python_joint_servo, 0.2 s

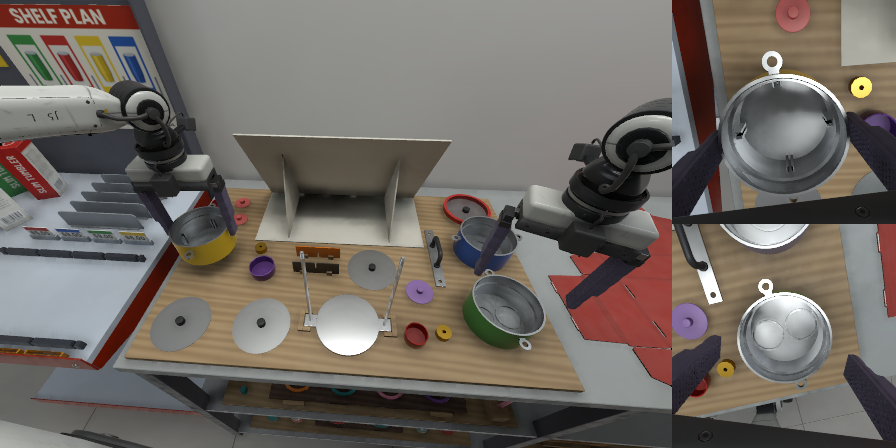R joints 118 43 -125 102 -72 72 -116, 465 -232 142, 0 0 -100, -24 -97 0, 128. L joints 112 59 -124 90 -79 76 39, 486 388 109, 0 0 -100, 23 -97 0, 122. Torso joints 359. Base. Head 13 45. Camera 150 18 530, 69 15 -71, 22 -98 0
right.servo_j([2.063, 0.750, -2.178, 1.779, -1.260, 1.261, -2.027])
right.gripper.move(0.128)
left.servo_j([1.953, 1.034, -2.158, 1.570, -1.371, 1.318, 0.682])
left.gripper.move(0.122)
torso.move(0.359)
base.move(0.000, 0.000, 0.000)
head.move(0.220, 0.785)

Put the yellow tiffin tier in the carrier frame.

right.servo_j([2.064, 0.751, -2.179, 1.780, -1.261, 1.260, -2.026])
left.servo_j([2.035, 1.034, -2.103, 1.593, -1.339, 1.441, 0.579])
left.gripper.move(0.110)
